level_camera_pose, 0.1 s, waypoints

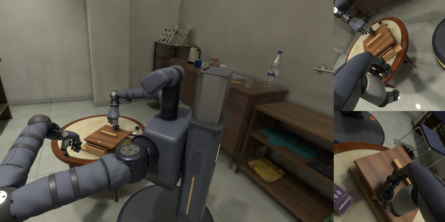R -298 649 1121, 1 100 0, 12 0 -99, 27, tips 14 25 124, 23 68 125, 6 66 124, -10 41 58, -21 40 52. L -388 553 687, 0 100 0, -36 0 -93, 36, tips 15 -21 124, 21 -72 126, 4 -72 126, -12 -73 122, -28 -75 109. Base. Camera 1199, 4 41 91, 100 -9 0
R425662530501600500512500401027t500500500i500500500m500500500r500500500l500500500 L403638422500600500464500407036t500500500i500500500m500500500r500500500l500500500 B500500500

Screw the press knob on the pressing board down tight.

R426662530500600500468499405013t505520494i499490497m500494498r500501498 L403638422500600500464500407035i500499500r500501500
